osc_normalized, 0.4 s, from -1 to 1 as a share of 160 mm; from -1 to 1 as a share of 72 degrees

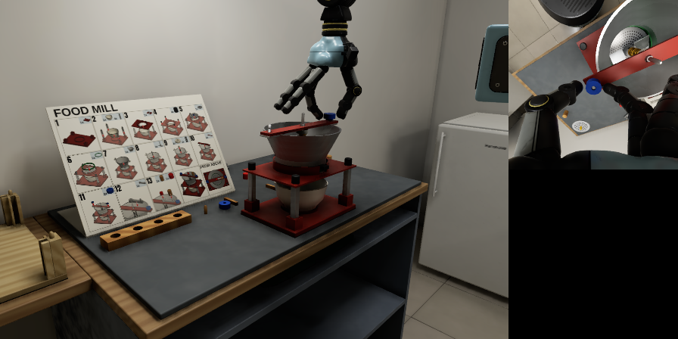R 484 -206 256, 0 0 -100, 73 68 0, 36, tips 0 -31 176, 30 124 157, 0 29 178, -30 125 157. Base. Camera 175 722 393, 47 -83 -29, -87 -50 0

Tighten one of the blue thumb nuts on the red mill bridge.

[-0.001, 0.011, 0.000, 0.000, 0.000, 0.000, 0.63, 0.000, 0.034, 0.000, 0.000, 0.000, 0.000, 0.000, -0.028, 0.001, 0.000, 0.000, 0.000, 0.000, 0.000, 0.000]
